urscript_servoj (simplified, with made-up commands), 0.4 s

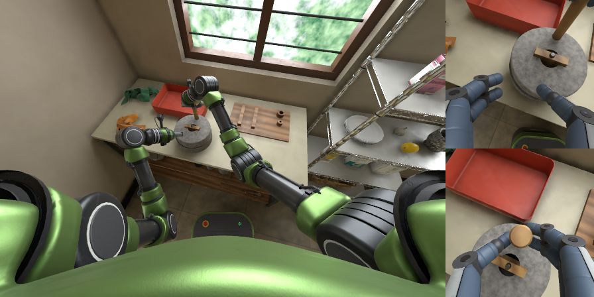R joints -29 39 80 31 -80 98, 689 158 216, 51 11 -85, 25 -97 2, 17, tips 0 -17 145, 12 17 146, -12 18 146. L joints 18 -1 132 50 -101 83, 519 251 191, 61 2 -79, 3 -100 0, 47, tips 0 33 145, 12 -32 146, -12 -32 147. Torso joints 567. Base. Camera 100 2 795, 49 0 -87, 0 -100 0
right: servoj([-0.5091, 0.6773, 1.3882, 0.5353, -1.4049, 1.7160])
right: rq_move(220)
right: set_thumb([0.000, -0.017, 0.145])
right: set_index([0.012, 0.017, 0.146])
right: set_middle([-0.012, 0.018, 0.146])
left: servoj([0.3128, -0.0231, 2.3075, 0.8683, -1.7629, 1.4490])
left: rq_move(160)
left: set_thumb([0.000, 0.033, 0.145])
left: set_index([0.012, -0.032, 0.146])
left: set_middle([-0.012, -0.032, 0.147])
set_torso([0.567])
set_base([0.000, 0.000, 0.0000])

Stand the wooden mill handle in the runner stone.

right: servoj([-0.5091, 0.6637, 1.3716, 0.5380, -1.3789, 1.7001])
right: rq_move(249)
right: set_thumb([0.000, -0.006, 0.140])
right: set_index([0.012, 0.008, 0.143])
right: set_middle([-0.012, 0.009, 0.143])
left: rq_move(159)
left: set_index([0.012, -0.031, 0.146])
left: set_middle([-0.012, -0.031, 0.146])
